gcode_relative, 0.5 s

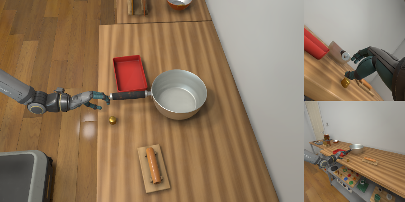R 651 -7 68, 75 -1 -66, 66 -3 75, 37, tips 13 14 105, 20 64 105, 6 64 105. Base. Camera 736 -580 868, 9 58 -81, 99 -11 4

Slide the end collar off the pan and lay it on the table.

G91 G1 X-10.8 Y23.8 Z4.4 A-1.1 B-30.2 C1.2 S37.3
